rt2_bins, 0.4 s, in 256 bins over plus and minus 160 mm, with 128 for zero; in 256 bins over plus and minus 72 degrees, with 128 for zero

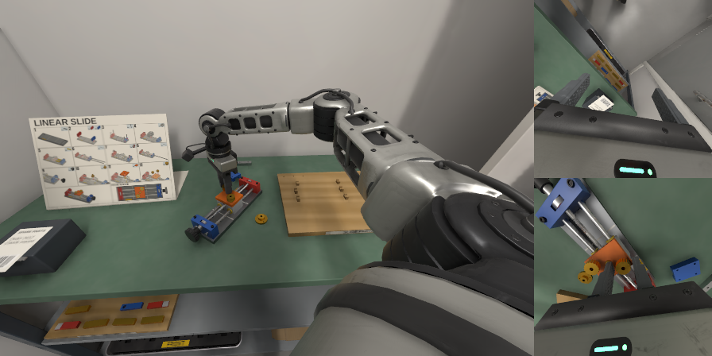R 527 -270 83, 0 0 -100, 99 -12 0, 32. L 420 262 301, 0 0 -100, 0 100 0, 110. Base. Head -43 36. Camera 104 -60 445, 59 -55 -59, -68 -73 0

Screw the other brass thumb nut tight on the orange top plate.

0 128 128 128 128 128 184 252 128 128 128 128 128 128 0 128 128 128 128 128
